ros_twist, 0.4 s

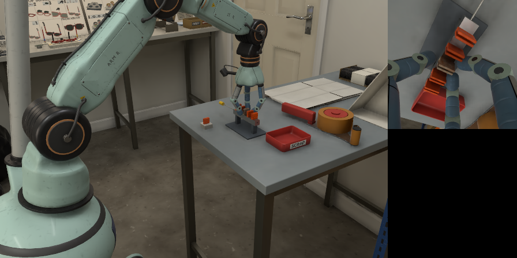R 559 71 74, 0 0 -100, 100 -3 0, 26, tips 0 -32 146, 14 8 146, -13 8 147. Camera -118 -754 522, 44 78 -44, 86 -51 -4

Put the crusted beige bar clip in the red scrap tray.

twist: {linear: {x: 0.000, y: 0.000, z: 0.000}, angular: {x: 0.00, y: 0.00, z: 0.00}}
gripper: {position: 0.002}
thumb: {thumb_x: 0.000, thumb_y: 0.010, thumb_z: 0.000}
index: {index_x: -0.010, index_y: -0.004, index_z: -0.001}
middle: {middle_x: 0.007, middle_y: -0.006, middle_z: -0.001}
